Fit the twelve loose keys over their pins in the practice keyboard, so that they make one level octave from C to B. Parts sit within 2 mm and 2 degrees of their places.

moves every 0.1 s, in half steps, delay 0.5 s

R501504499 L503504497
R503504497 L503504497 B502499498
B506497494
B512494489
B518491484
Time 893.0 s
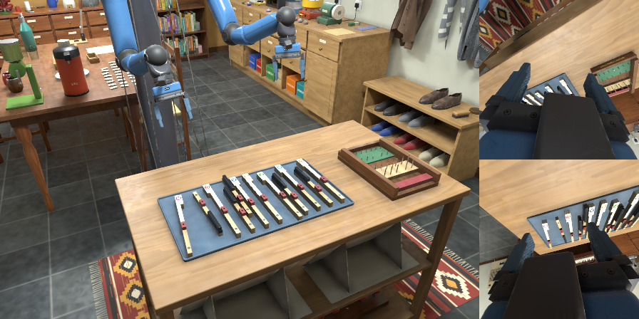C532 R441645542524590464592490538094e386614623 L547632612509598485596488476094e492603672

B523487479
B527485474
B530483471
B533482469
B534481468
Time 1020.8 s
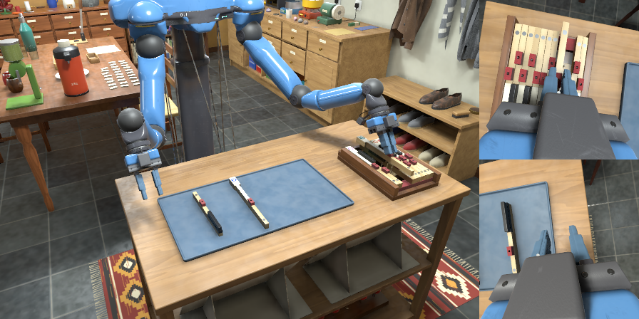C532 R433667465527579445410500456035e415670558 L627671526525579444408501460011e561653609

L502516496
L502514496
L502514496
L505514496
L505516496
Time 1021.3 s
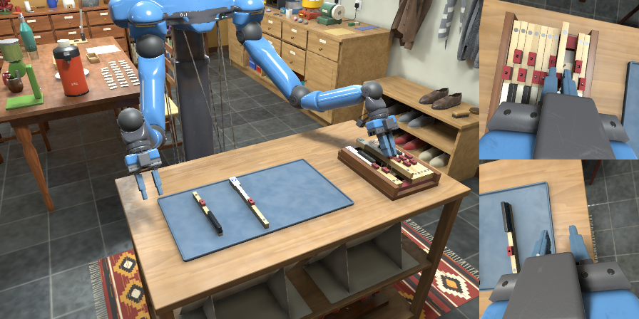C532 R433667465527579445410500455035e415670558 L627674526525579444408501460011e560654610

L505514496
L504514497
L504512497
L504512497
L502510496
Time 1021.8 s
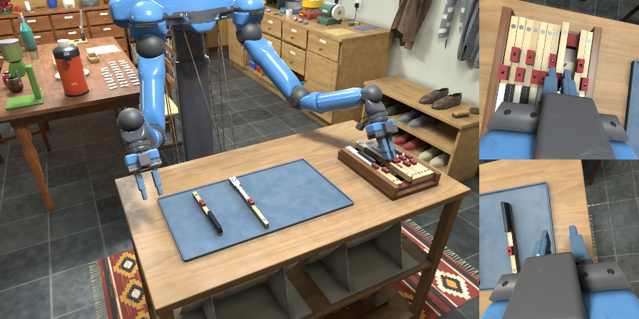C532 R433667465527579445410500456035e415670558 L627677526525579444408500460011e560655610

L502508496
L503506495
hold
hold
L504504497500500500510
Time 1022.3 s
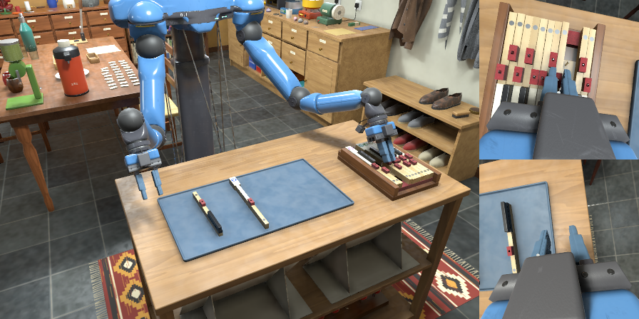C532 R433667465527579445410500456035e415670558 L627680526525579444408500460011e559656611

L504504497500500500507
hold
hold
hold
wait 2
L502498496
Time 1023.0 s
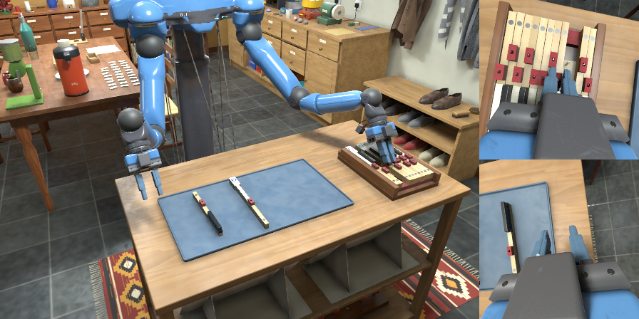C532 R433667465527579445410500456035e415670558 L627680526525579444408501460015e559656611

L502488496
L503476495
L503468495
L483472489
L460482482500500500515
L433494473
L413500464
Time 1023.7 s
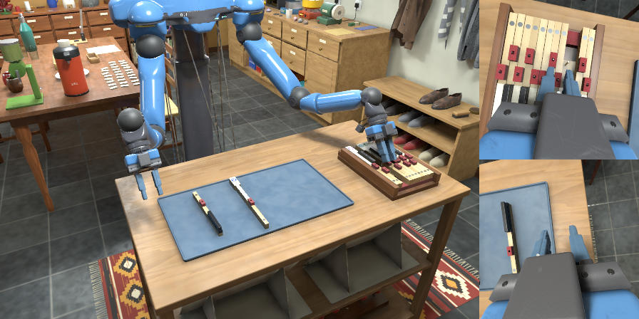C532 R433667465527579445410500456035e415670558 L627678526525579444408501460018e560655610

L405504462502500501500
L403504462
L404504460
L403506462
L403504462
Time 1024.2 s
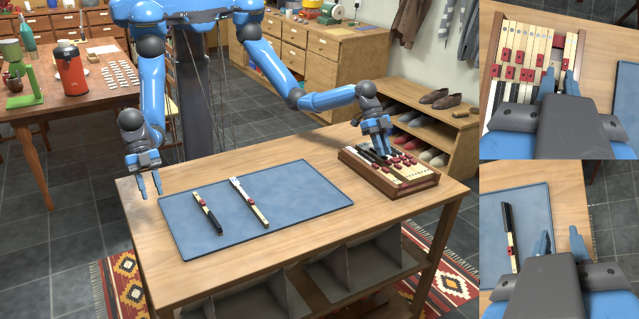C532 R433667465527579445410500456035e415670558 L616671522525579444408501460018e553658608

L403504462
L403504462
L403504462
L403506462
L403504462
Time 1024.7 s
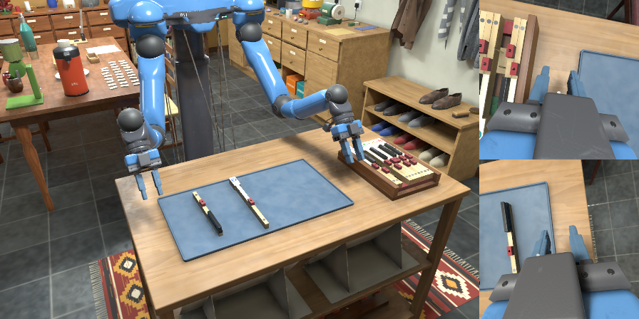C532 R433667465527579445410500456035e415670558 L588671512525580445408501460033e539663604

L403504462
L403504462
L403504462
L401504461
L403508462502498501500
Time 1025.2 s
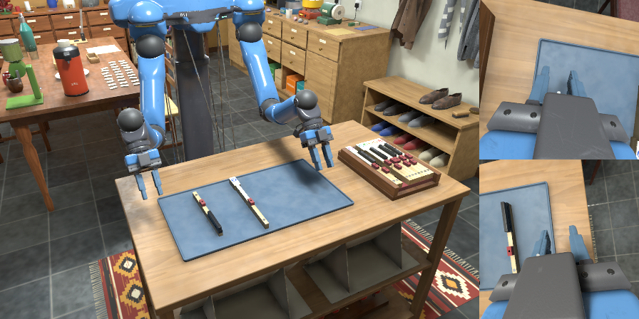C532 R433667465527579445410500456035e415670558 L560671503525580445408501460033e526664600

L403514462
L401522461
L403526462
L422524469
L445518476
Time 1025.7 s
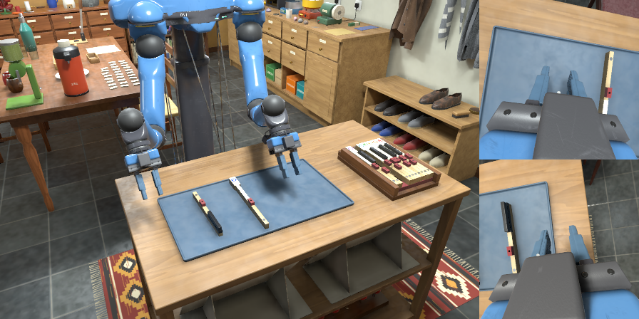C532 R433667465527579445410500456035e415670558 L533672493525580445408501460033e513660594

L472512485
L490506493
hold
hold
L500514496499500502500
